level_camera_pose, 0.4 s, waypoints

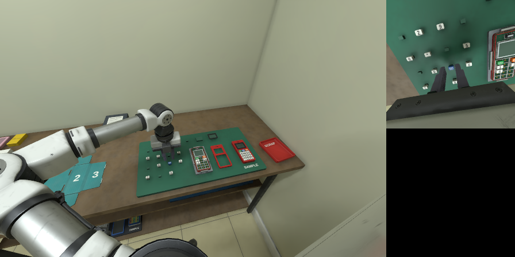R -106 510 399, 1 100 -1, 97 0 23, 23. Base. Camera 568, 0 66 76, 100 0 0
R474627350501600499597500523023 B500500500

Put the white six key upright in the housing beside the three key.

R450629353500600500597500523023
